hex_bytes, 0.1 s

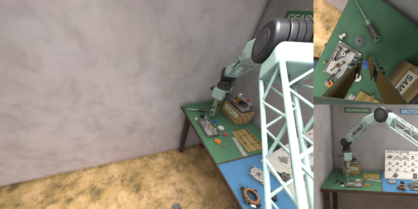R 476 699 750, -1 100 -2, 80 2 61, 21. Camera 1598, 0 63 77, 100 0 0

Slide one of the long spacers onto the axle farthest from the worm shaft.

80581D8308037FB7F7E10
